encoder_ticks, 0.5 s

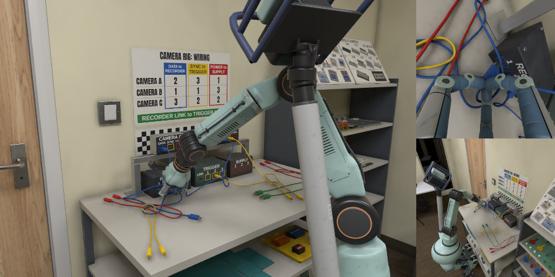R joints -34 9 110 -63 30 145, 519 235 893, 64 0 -77, 35 -89 29, 1, tips 0 -9 133, 6 3 131, -7 6 133. Torso joints 91. Base. Camera -403 773 1296, 77 -61 -20, -62 -79 0
1658,2146,3294,1327,2390,3698,1,0,-9,133,6,3,131,-7,6,133,91,0,0,2048

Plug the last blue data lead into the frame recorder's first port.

1662,2156,3289,1318,2384,3703,0,0,-5,131,3,2,130,-2,1,129,91,0,0,2048
